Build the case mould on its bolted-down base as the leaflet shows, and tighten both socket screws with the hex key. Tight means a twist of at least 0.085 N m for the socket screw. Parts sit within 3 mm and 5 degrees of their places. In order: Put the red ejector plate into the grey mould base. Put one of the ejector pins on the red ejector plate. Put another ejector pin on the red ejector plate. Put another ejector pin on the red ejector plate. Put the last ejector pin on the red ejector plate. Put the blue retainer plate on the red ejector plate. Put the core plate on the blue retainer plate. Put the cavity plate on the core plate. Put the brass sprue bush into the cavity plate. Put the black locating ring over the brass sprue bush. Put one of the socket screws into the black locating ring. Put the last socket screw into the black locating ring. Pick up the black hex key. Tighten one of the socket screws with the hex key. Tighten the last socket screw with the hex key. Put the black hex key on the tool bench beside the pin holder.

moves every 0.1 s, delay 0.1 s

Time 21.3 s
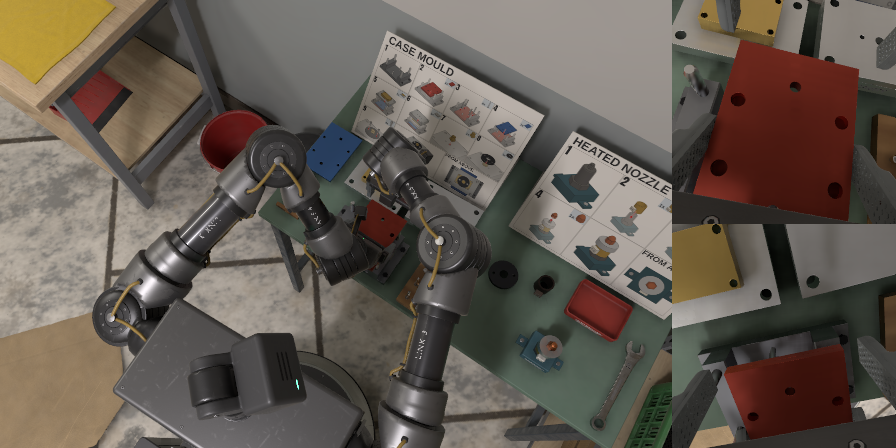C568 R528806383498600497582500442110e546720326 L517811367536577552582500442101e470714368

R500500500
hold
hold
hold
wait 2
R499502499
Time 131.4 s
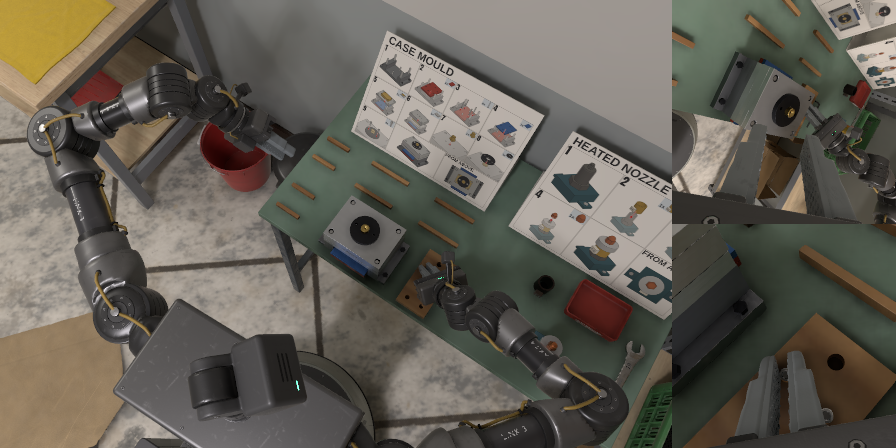C568 R549830352478574563594500533008e607759265 L470769399568571481568429481028e365733391

R494475503
R488465506
R483456509
R479453511
R471455515e486462537
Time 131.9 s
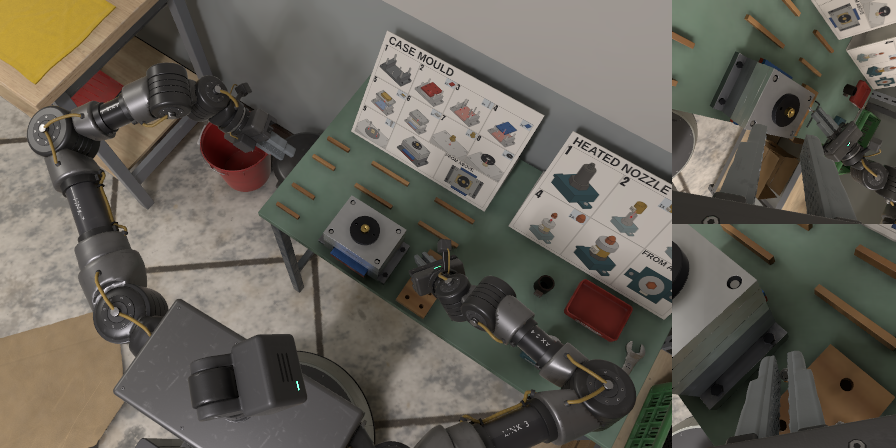C568 R544813355478574563594500533008e607750270 L470769399568571481568429481028e365733391

R465463519e479464544
R458477523e472473549
R453489525e467484551
R451497525e463491550
R451498525e461493546
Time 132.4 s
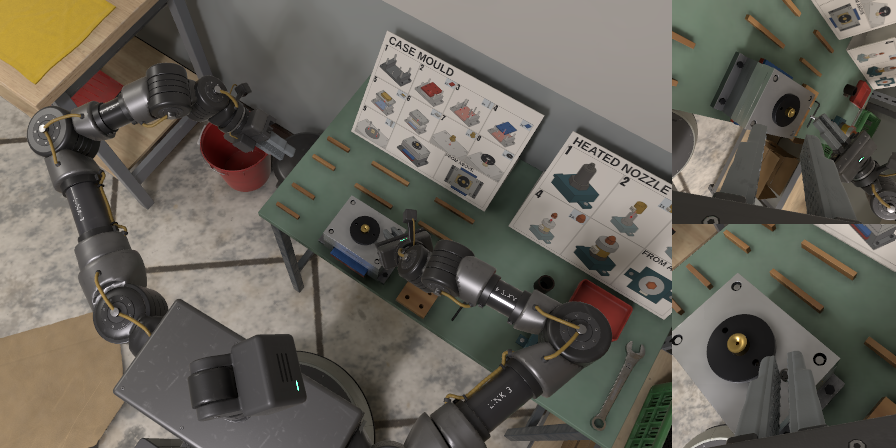C568 R523800366478575563594500533008e595735293 L470769399568571481568429481028e365733391

R458500521
R468502517
R482505510
R493508503
R499507500
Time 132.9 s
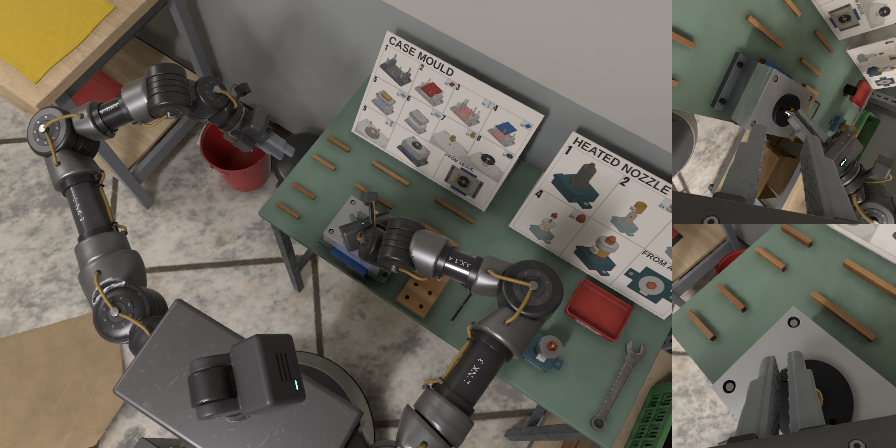C568 R506801375478575563594500533008e579734310 L470769399568571481568429481028e365734391

hold
hold
hold
R500502499
R500504499
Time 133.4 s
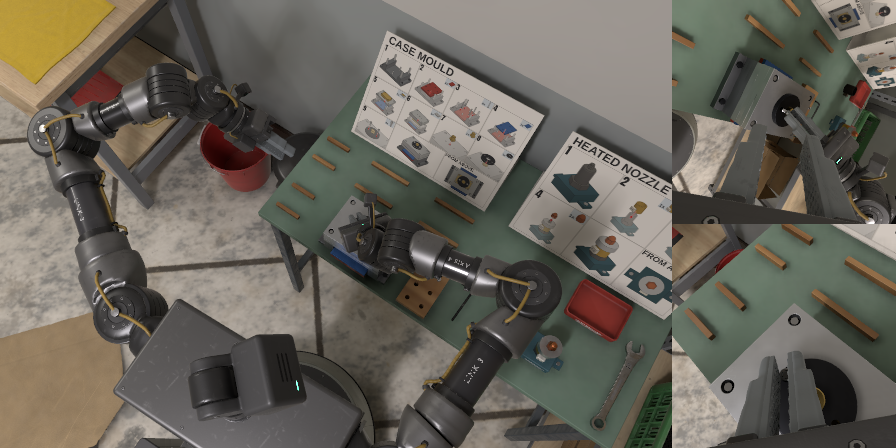C568 R506803375478574563594500533008e579735311 L470769399568571481568429481028e365734391

R500505500
R500505500
hold
hold
hold
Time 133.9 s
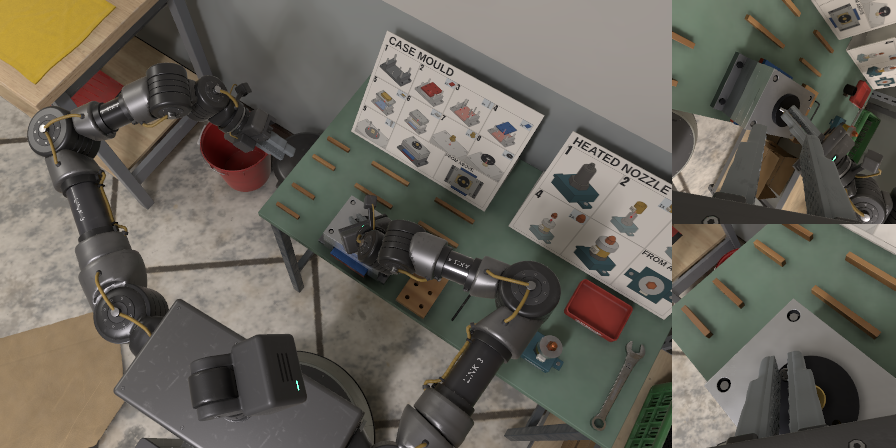C568 R506805375478574563594500533008e579737311 L470769399568571481568429481028e365734391

R500501500
R500503500
R500504500
R500504500500500500510
R500502500500500500509
R500501500
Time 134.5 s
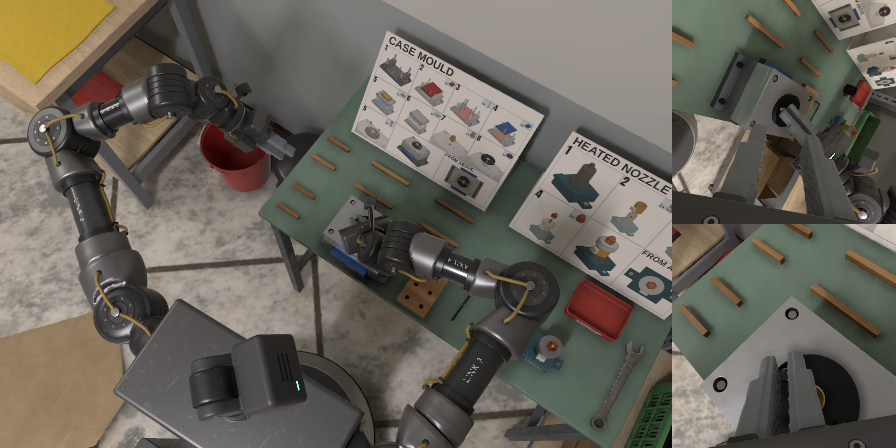C568 R506806375478575563594499533008e579738311 L470769399568571481568429481028e365734391

hold
R500499499
R501495497
R504490495500500500505
R516490488
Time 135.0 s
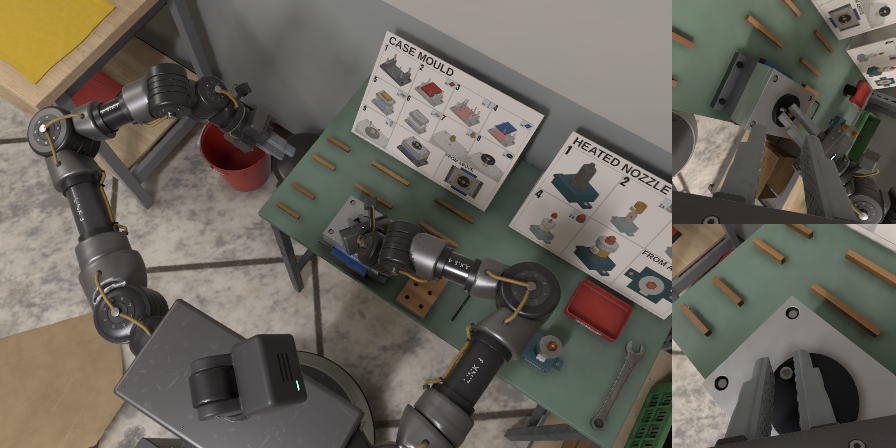C568 R507805374478575563594500533017e579738311 L470769399568571481568429481028e365734391

R529492481
R540496476
R545498474e538501455
R546500473e537503450
R547501473e535506446
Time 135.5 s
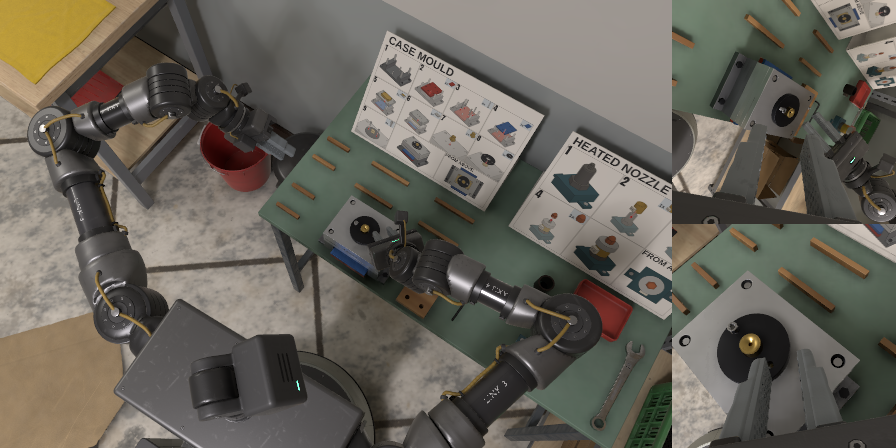C568 R524802363478574563594500533022e592737296 L470769399568571481568429481028e365733391

R546506473e531511446
R546511474e527514444
R542521476e522520448
R538530479e516525452
R532539482e511528459
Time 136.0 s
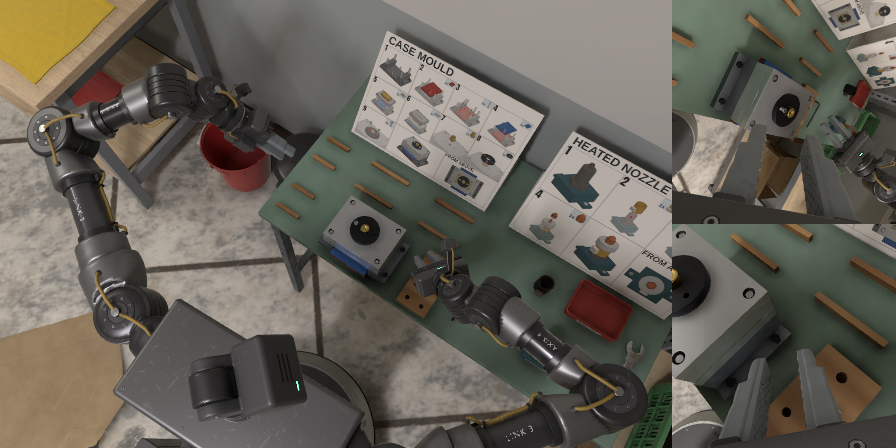C568 R547808350478574563594500533022e607743268 L470769399568571481568429481028e365733391

R526542485
R518538492
R510532499
R503522503
R500514503
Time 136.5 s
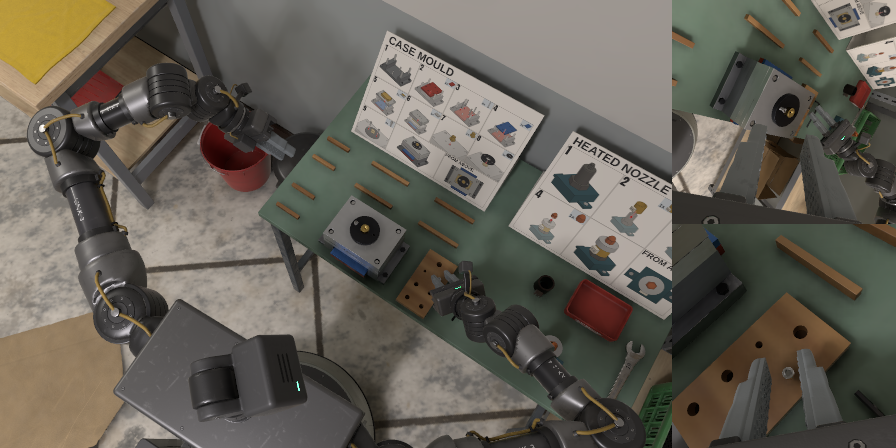C568 R557827346478575563594500533022e610756254 L470769399568571481568429481028e365733391

R499506502
hold
R500500500
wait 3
R500500500500500500478
hold
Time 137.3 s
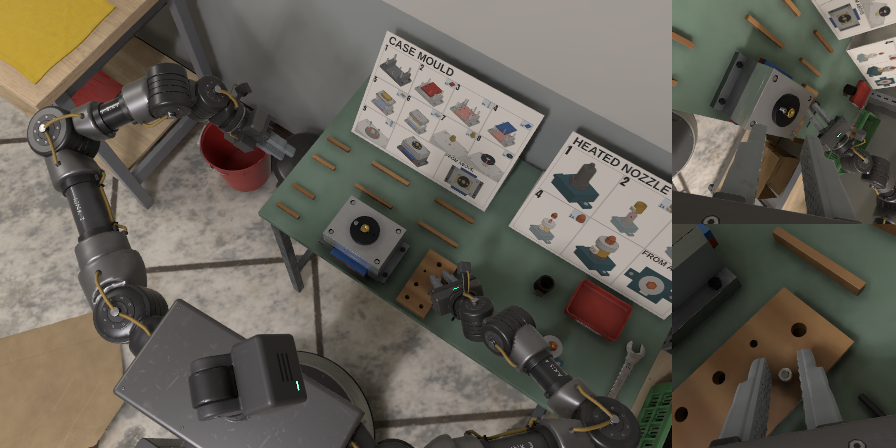C568 R557830346478574563594500533022e609759255 L470769399568571481568429481028e365733391

hold
hold
hold
hold
R500496500
R500491500
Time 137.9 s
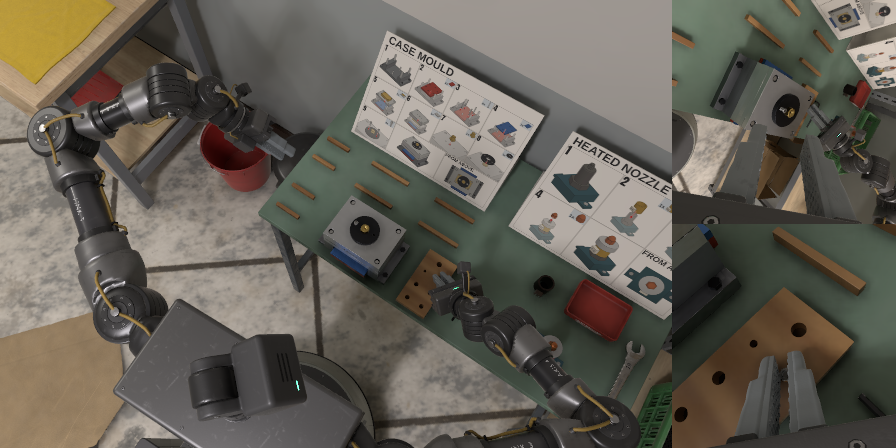C568 R557830346478574563594500533008e609759255 L470769399568571481568429481028e365733391

R497481501
R492471504
R486462507e500473516
R482455509
R477453512
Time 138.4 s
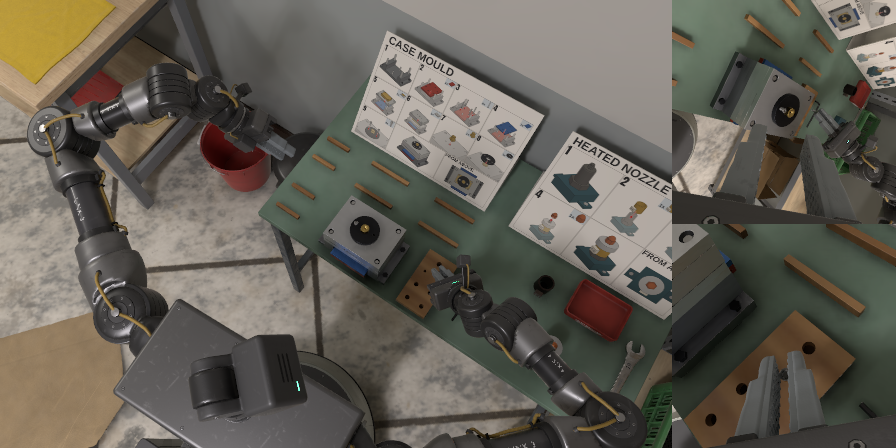C568 R554819348478574563594500533008e610752258 L470769399568571481568429481028e365733391

R471458515
R464469519
R457482523e478480552
R453493525e473485554
R451498525
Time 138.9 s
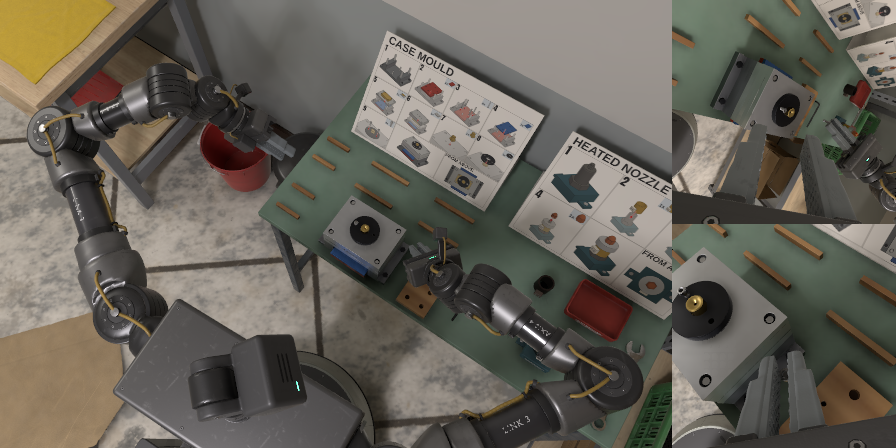C568 R538800356478575563594500533008e603737278 L470769399568571481568430481028e365733391

R456500522
R463500518
R475503512
R488507505
R497508501
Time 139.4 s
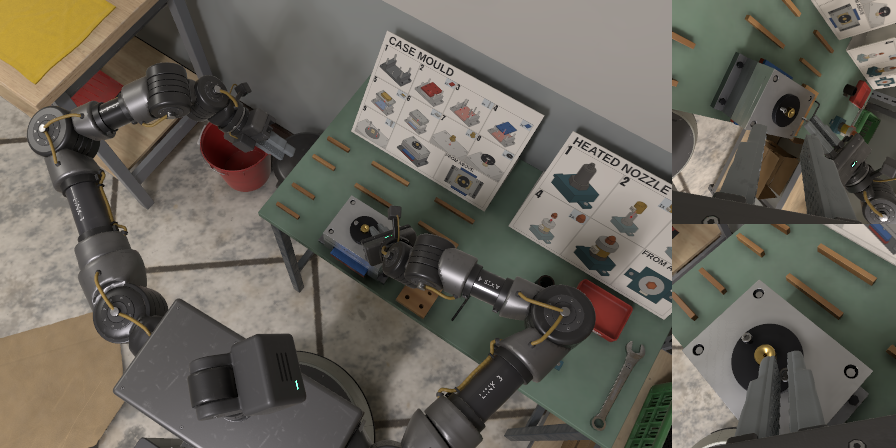C568 R517800367478575563594499533008e589734300 L470769399568571481568429481028e365733391

R501505500
hold
hold
R499500500
hold
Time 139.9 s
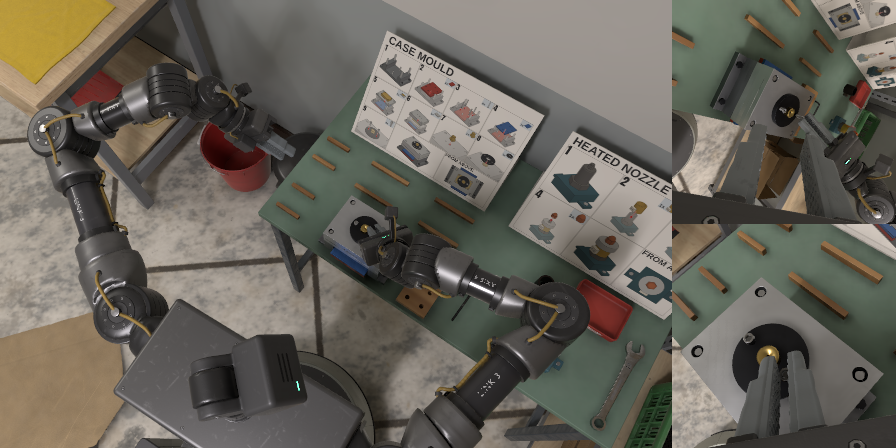C568 R517803367478574563594500533008e588736301 L470769399568571481568429481028e365733391

hold
R500502500
R500504500
R500505500
R500504499
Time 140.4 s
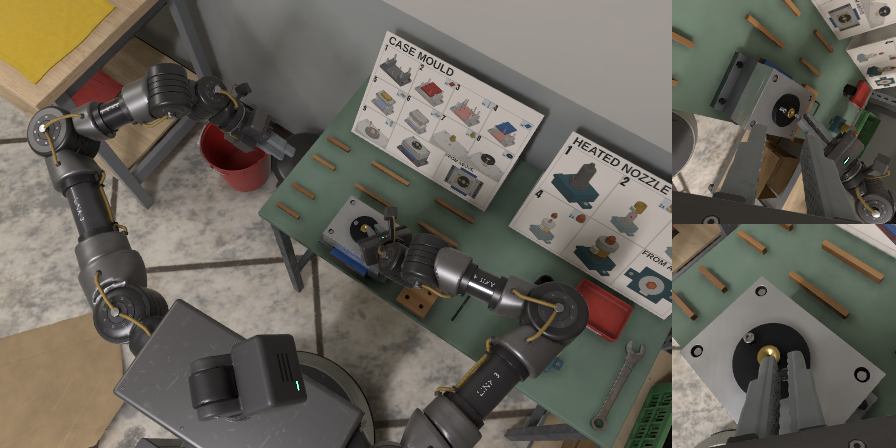C568 R516804367478575563594500533008e588737301 L470769399568571481568429481028e365733391

R500503499
hold
hold
hold
R500502500
R500503500
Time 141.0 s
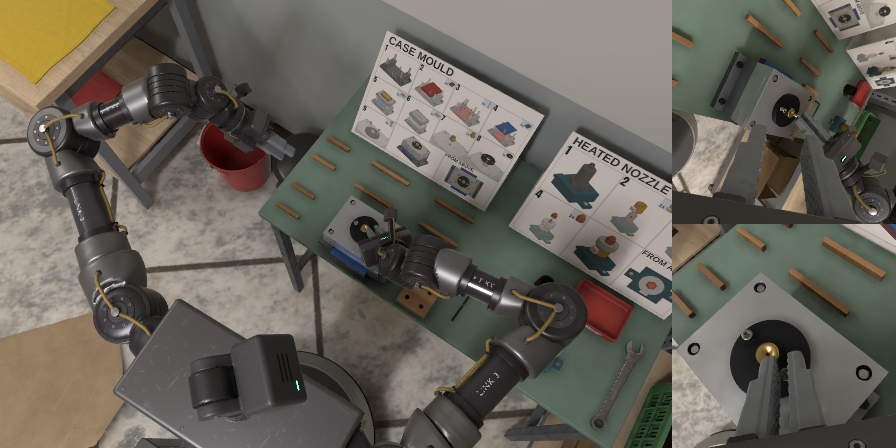C568 R516805367478574563594500533008e588738301 L470769399568571481568429481028e365733391

R500504500
R500503500500500500510
R500502500500500500509
hold
hold
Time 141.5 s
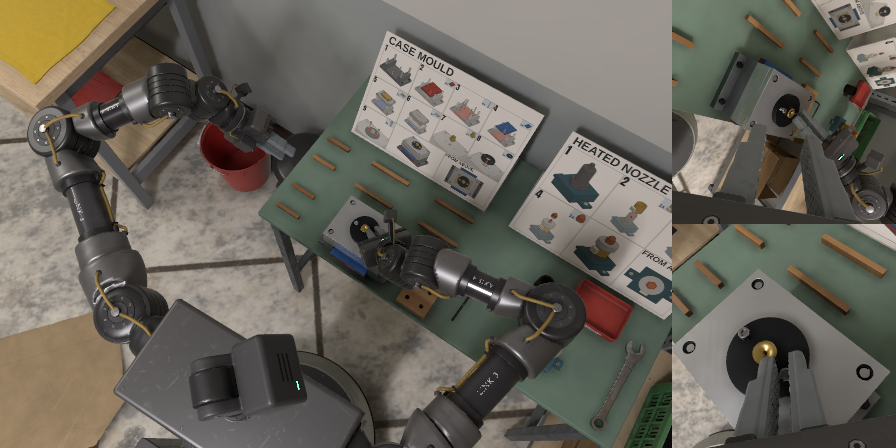C568 R516806367478575563594499533017e588740302 L470769399568571481568429481028e365733391

R501499500
R502495498
R504491495499501501500
R514495487495507501500
R526503480490513502509e505482492
